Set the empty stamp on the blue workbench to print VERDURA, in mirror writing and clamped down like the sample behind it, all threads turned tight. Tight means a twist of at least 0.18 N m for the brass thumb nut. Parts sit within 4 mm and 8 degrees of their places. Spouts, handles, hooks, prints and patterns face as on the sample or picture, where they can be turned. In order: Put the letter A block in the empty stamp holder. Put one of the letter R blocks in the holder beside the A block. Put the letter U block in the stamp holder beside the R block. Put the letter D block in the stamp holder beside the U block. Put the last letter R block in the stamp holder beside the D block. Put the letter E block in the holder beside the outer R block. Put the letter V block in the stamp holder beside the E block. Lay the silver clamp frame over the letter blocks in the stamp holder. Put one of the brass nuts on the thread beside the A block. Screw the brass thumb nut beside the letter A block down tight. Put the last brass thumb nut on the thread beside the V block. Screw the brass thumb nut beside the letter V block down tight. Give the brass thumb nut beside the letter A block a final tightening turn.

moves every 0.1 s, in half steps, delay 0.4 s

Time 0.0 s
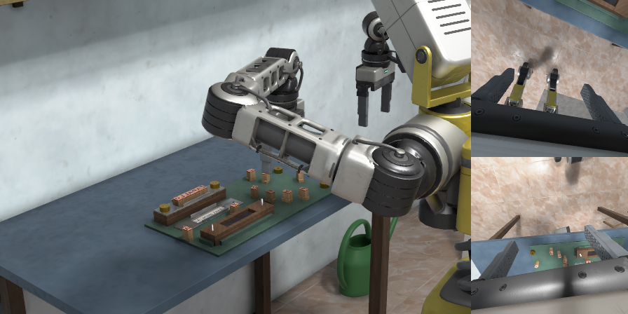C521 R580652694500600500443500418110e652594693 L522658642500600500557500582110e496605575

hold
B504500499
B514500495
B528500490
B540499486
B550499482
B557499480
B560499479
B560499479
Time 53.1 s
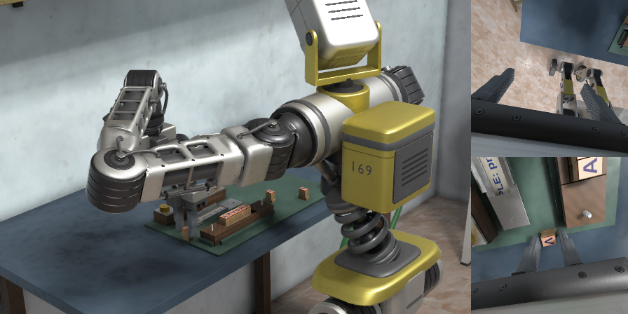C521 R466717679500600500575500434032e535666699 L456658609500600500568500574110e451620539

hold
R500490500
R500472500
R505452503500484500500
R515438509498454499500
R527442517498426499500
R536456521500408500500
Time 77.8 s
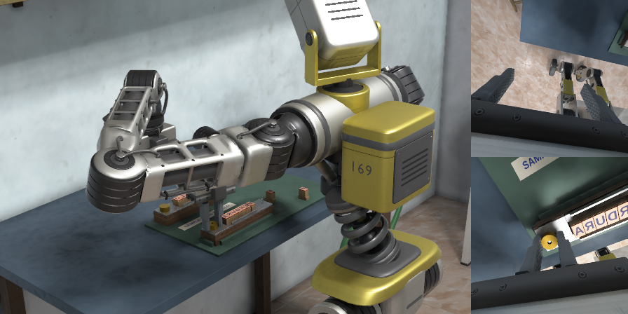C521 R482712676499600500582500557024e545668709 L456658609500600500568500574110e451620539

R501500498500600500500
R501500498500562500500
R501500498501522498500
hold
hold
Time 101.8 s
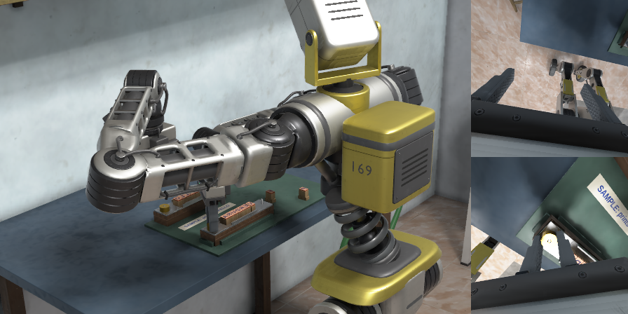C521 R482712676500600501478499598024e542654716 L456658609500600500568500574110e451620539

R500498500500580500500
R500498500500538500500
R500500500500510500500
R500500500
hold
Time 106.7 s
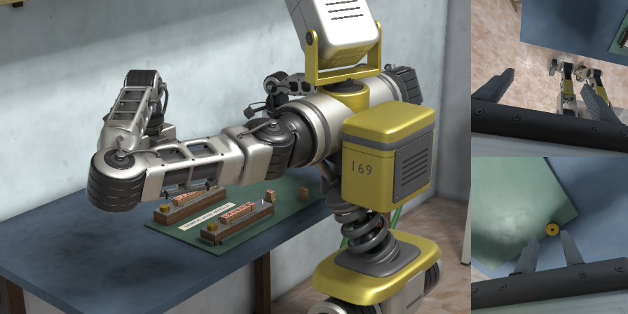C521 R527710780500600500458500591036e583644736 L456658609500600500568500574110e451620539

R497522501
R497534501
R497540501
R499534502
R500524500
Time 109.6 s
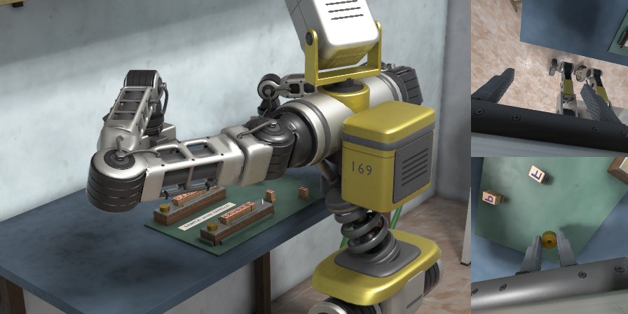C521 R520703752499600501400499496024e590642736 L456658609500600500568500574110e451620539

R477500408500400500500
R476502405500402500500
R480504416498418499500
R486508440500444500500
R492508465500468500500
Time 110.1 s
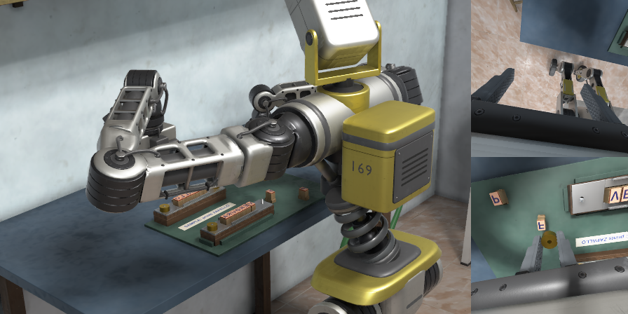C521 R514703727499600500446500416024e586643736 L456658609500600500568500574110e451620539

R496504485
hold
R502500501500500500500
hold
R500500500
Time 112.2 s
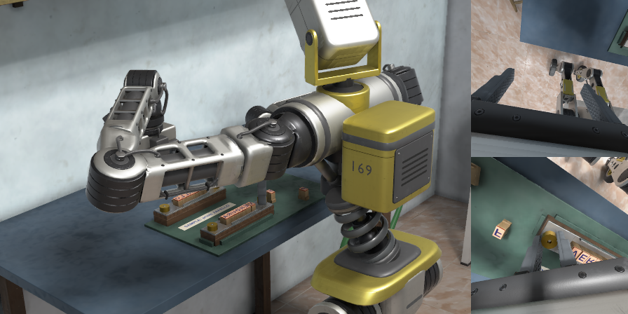C521 R513711710500600500501500400024e580647735 L456658609500600500568500574110e451620539

R501502498500608500500
R501502498500608500500
R501502498500608500500
R501502498500608500500
R501502498500608500500
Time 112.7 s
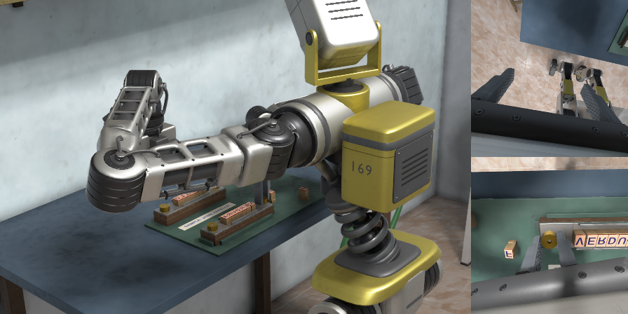C521 R513711710499600500441499419024e581649734 L456658609500600500568500574110e451620539

R501502498500608500500
R501502498500606500500
R501502498500606500500
R501502498500608500500
R501502498500608500500
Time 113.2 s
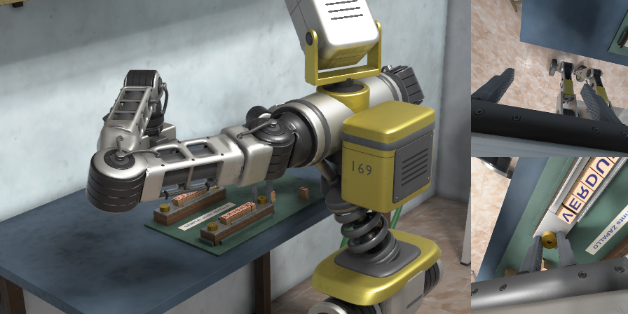C521 R513711710499600500400499507024e582653733 L456658609500600500568500574110e451620539

R501502498500608500500
R501502498500608500500
R501502498500606500500
R501502498500606500500
R501502498500608500500
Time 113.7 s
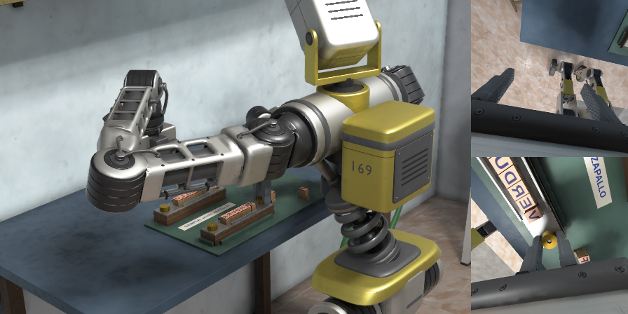C521 R513712710499600500453500588024e582658731 L456658609500600500568500574110e451620539

R501502498500608500500
R501502498500608500500
R501502498500606500500
R501502498500606500500
R501502498500608500500
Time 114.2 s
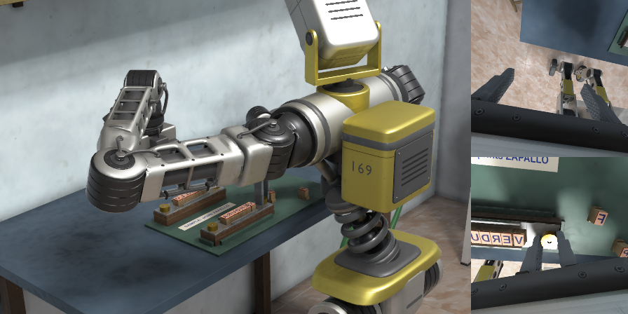C521 R513712710500600500550500587024e582664728 L456658609500600500568500574110e451620539

R500502500498608499500e499504497
R500502500498606499500
R501500498500606500500e499498502
R501500498500608500500
R501500498500600500500
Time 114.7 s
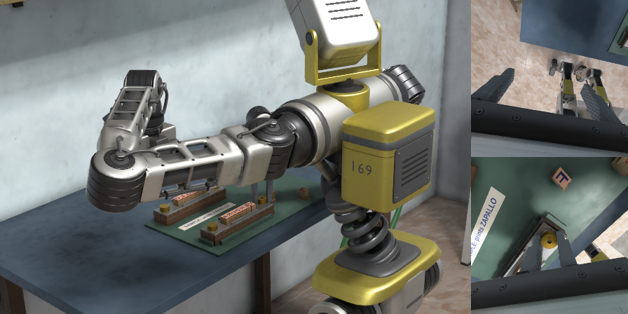C521 R513712710500600500600500503024e582670724 L456658609500600500568500574110e451620539

R501500498500562500500
R501500498500522500500
hold
hold
R501500498498454499510
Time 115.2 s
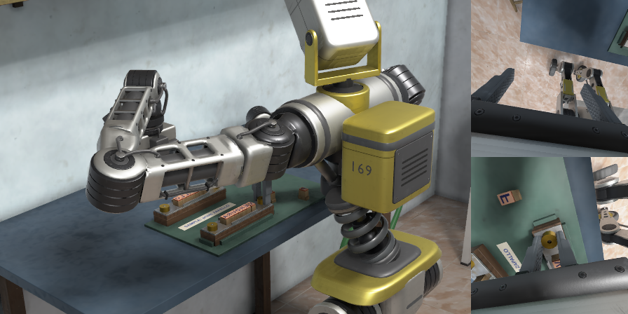C521 R513712710500600500561500421024e582671723 L456658609500600500568500574110e451620539

R501502498499408497509
R502500501501390498500
R499498502500390500500
R500500500500392500500
R500500500500392500500
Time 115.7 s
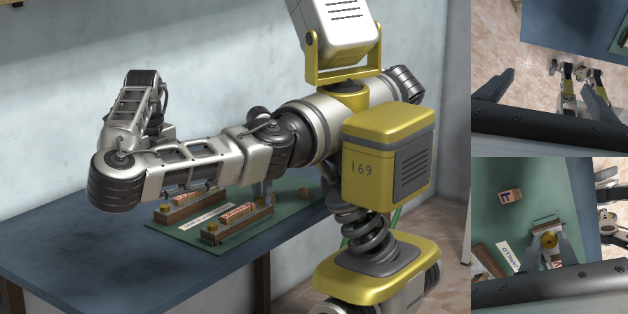C521 R513712710500600499575499434034e582671723 L456658609500600500568500574110e451620539

R499500502500392500500
R500500500498392499500
R500500500498392499500
R500500500500390500500
R500500500500390500500
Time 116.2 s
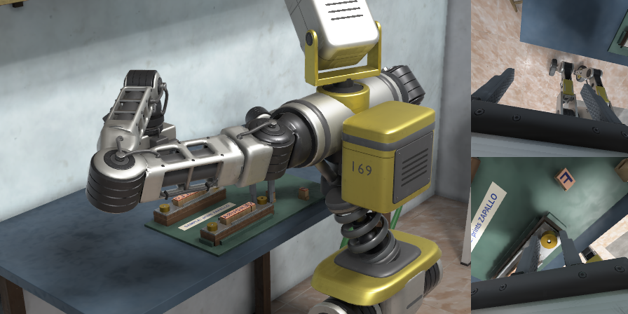C521 R513712710500600500595500530033e582664727 L456658609500600500568500574110e451620539

R500500500500392500500
R500500500500392500500
R500498500500392500500
R500500500498392499500
R500500500498392499500
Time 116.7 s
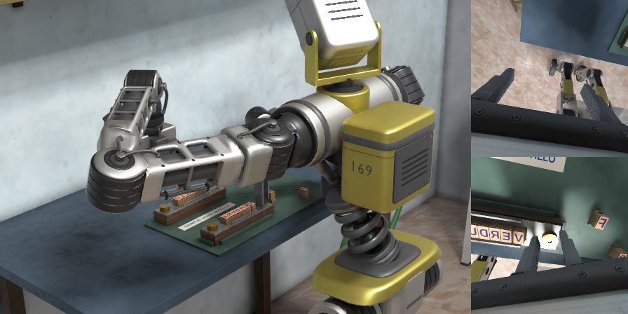C521 R513712710500600500523500597033e582659730 L456658609500600500568500574110e451620539

R499500502500392500500
R500500500500392500500
R500500500500390500500
R500500500500390500500
R500500500500392500500
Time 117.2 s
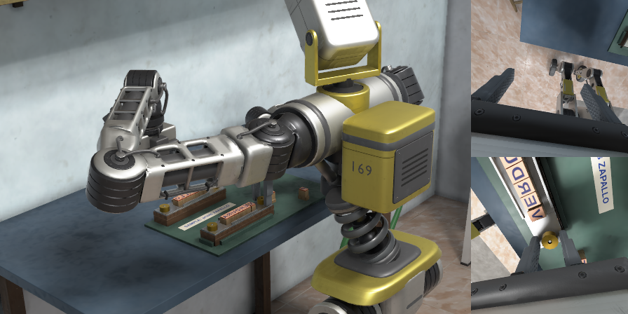C521 R513712710500600500429500570033e581654733 L456658609500600500568500574110e451620539

R500500500501392498500
R500500500501392498500
R500500500498392499500
R500500500498392499500
R500500500500392500500
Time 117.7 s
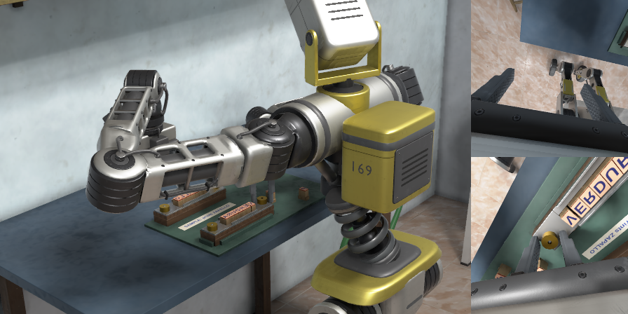C521 R513712710499600500403500475033e581650734 L456658609500600500568500574110e451620539

R500498500500390500500
R502500501501398498500
R500500500500438500500
R500500500500478500500
R500500500
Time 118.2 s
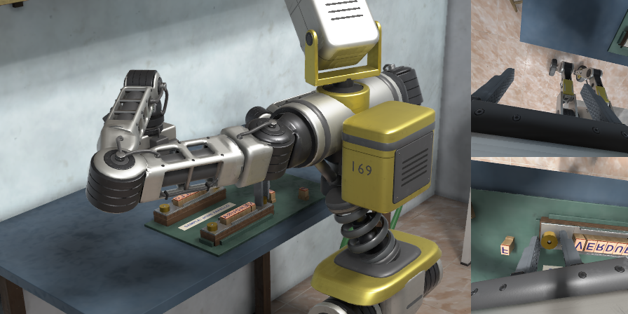C521 R513712710500600500471500404033e580646735 L456658609500600500568500574110e451620539

hold
R500500500500500500467
hold
hold
hold
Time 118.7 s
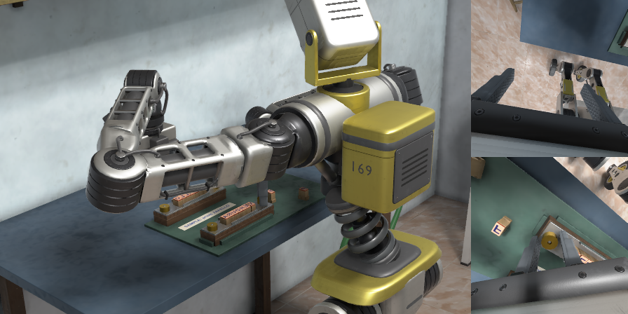C521 R513712710500600500510500400033e579644736 L456658609500600500568500574110e451620539

R500500500500508500500
R500500500500546500500
R500500500500586500500
R500500500500606500500
R500500500500608500500e503506499
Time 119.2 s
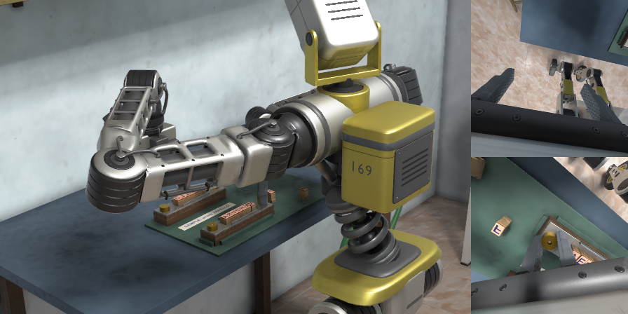C521 R513712710500600500509500400024e579644735 L456658609500600500568500574110e451620539

R500500500499608502500
R500500500502608501500
R500500500502608501500
R500500500499608502500
R500500500500610500500
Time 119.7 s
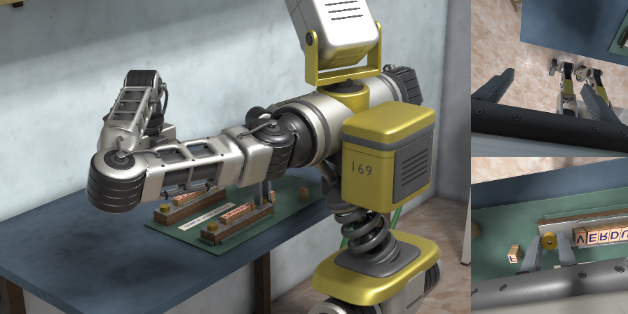C521 R513712710500600500432500427024e580647735 L456658609500600500568500574110e451620539

R500500500500610500500
R500500500502608501500
R500498500502608501500
R500500500500608500500
R500500500501608498500
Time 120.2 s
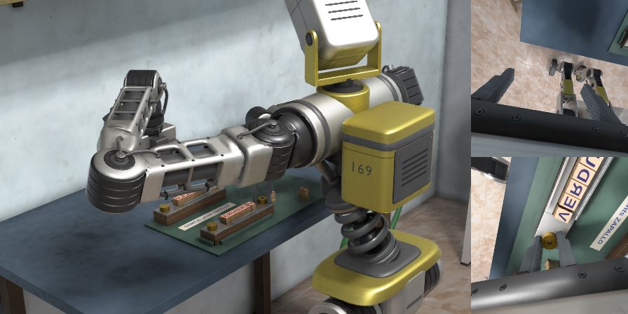C521 R513712710500600500402500521024e581650734 L456658609500600500568500574110e451621539

R501500498501608498500
R503500499501608498500
R503500499501608498500
R503500499501608498500
R502500496501608498500
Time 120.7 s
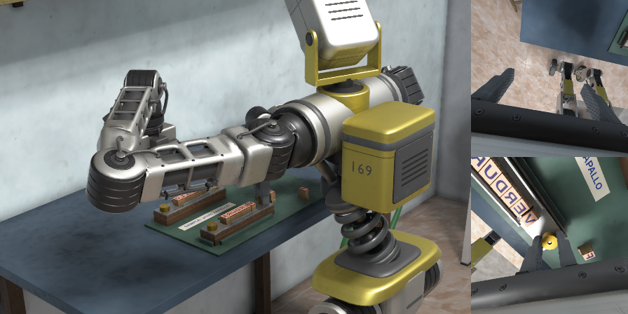C521 R513712710500600500467500594024e581655732 L456658609500600500568500574110e451621539

R502500496501608498500
R502500496501608498500
R502500496501608498500
R502500496500608500500
R502500496500608500500
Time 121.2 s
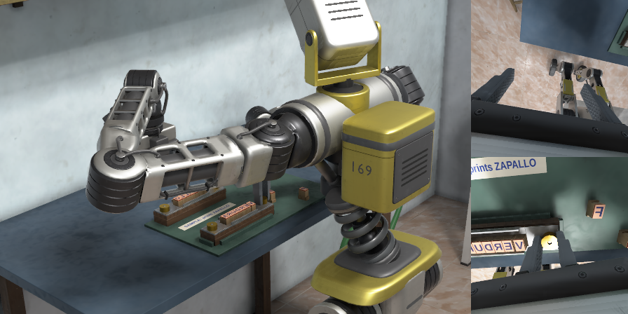C521 R513712711500600500564500577024e582660730 L456658609500600500568500574110e451621539

R500500496498608499500
R500500496498608499500
R500500496498608499500
R500500496498600499500
R501498498498562499500
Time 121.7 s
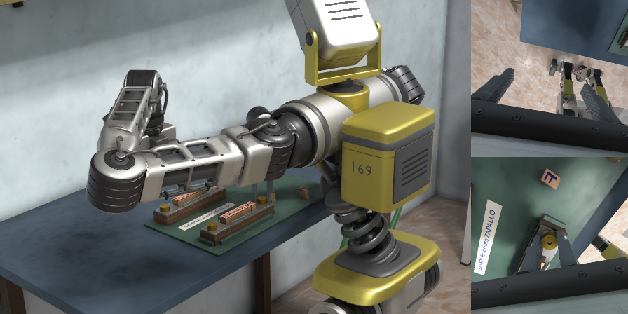C521 R513712711499600500599501486024e583666727 L456658609500600500568500574110e451621539

R501498498500522500500
hold
hold
R499498497498454499510
R499498497498408499509
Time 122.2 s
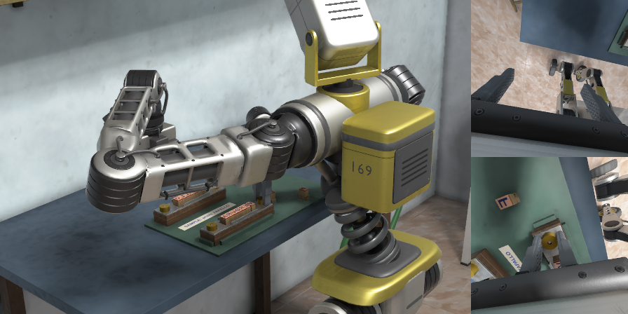C521 R513712711500600500559500420024e582672723 L456658609500600500568500574110e451621539

R500500500500392500500
R502502501500392500500
R500500500500392500500
R500498500500392500500
R499500502500392500500
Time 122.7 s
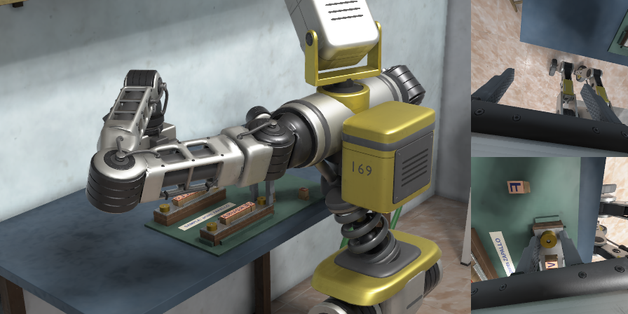C521 R513712710500600500588500452033e582669724 L456658609500600500568500574110e451621539

R499500502500392500500
R500500500501392498500
R500500500500390500500
R500500500498390499500
R500500500498392499500
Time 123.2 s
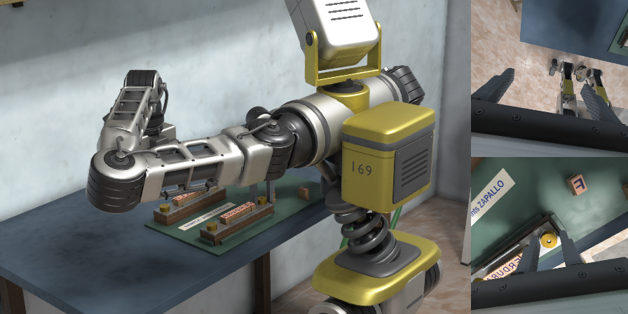C521 R513712710500600500591500541033e582663728 L456658609500600500568500574110e451621539

R500500500500392500500
R500500500500392500500
R500498500500392500500
R500500500500392500500
R500500500500392500500
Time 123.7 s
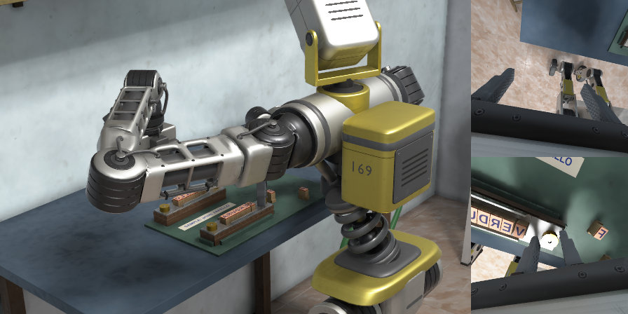C521 R513712710500600500501500600033e582657731 L456658609500600500568500574110e451621539

R500500500500392500500
R500500500500390500500
R500500500501390498500
R500500500501392498500
R500500500498392499500
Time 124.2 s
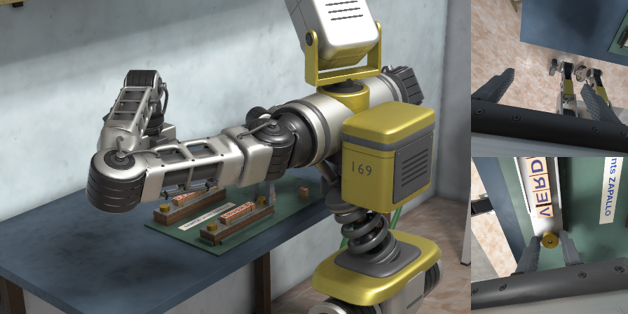C521 R513712710500600500415499553033e581653733 L456658609500600500568500574110e451621539

R500500500498392499500
R500500500500392500500
R500500500500392500500
R500500500500392500500
R500498500500392500500
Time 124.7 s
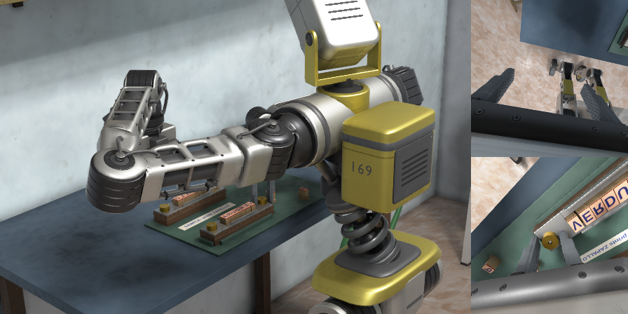C521 R513712710500600500411500454033e580649734 L456658609500600500568500574110e451621539

R500500500501398498500
R500500500501436498500
R500500500500478500500
hold
hold
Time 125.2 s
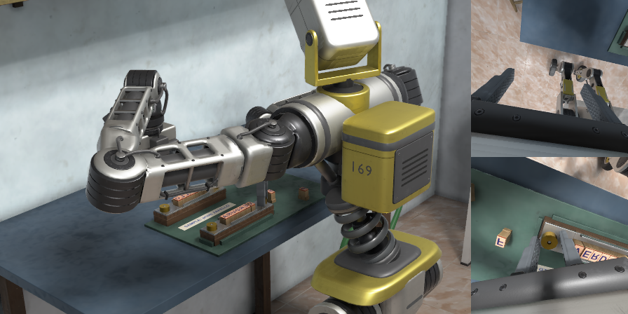C521 R513712710499600500492500400033e580645735 L456658609500600500568500574110e451621539

R500500500500500500467
hold
hold
hold
R500500500500524500500
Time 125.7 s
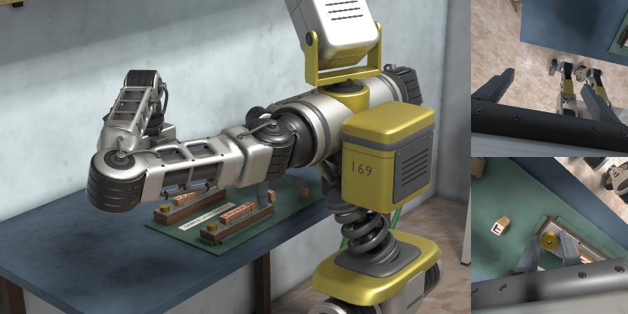C521 R513712710500600500511500401033e579644736 L456658609500600500568500574110e451621539

R500500500500568500500e498500499
R500500500500600500500
R500500500500608500500
R500500500500608500500
R500500500500608500500
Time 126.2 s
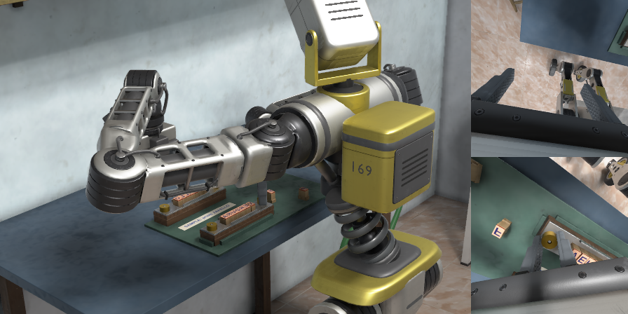C521 R513712710500600500504500400024e579645735 L456658609500600500568500574110e451621539

R500500500500608500500
R500500500502608501500
R500500500502610501500
R500500500502610501500
R500500500500608500500
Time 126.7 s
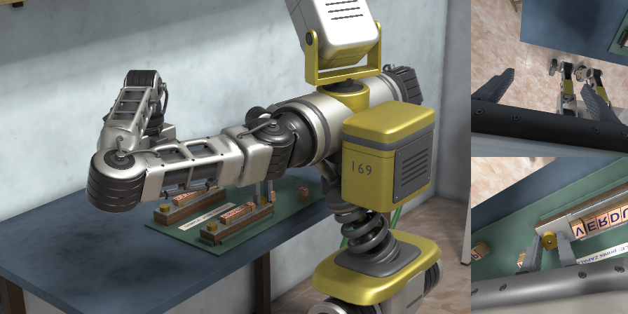C521 R513712710500600500419500441024e580647735 L456658609500600500568500574110e451620539

R502500501500608500500
R502500501502608501500
R500500500502608501500
R500500500500608500500
R501500498501608498500
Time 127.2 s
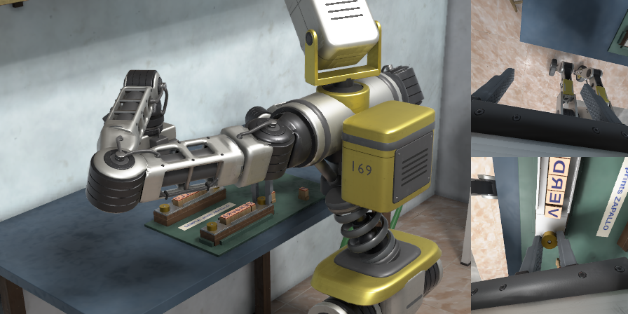C521 R513712710500600500412500548024e581652733 L456658609500600500568500574110e451620539

R501500498501608498500
R503500499501610498500
R503500499501610498500
R503500499501608498500
R501500498501608498500
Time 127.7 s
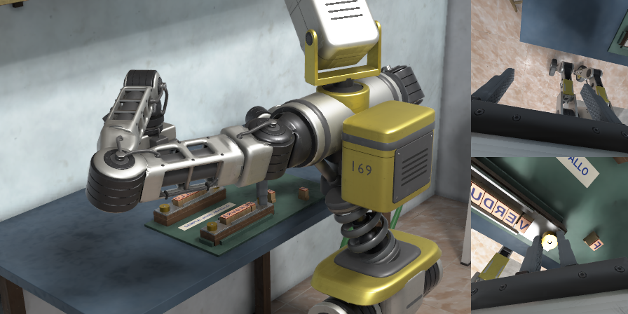C521 R513712710500600500496500600024e582656732 L456658609500600500568500574110e451620539

R501500498501608498500
R502500496501608498500
R502500496501608498500e500514491
R502500496501608498500
R502500496500608500500
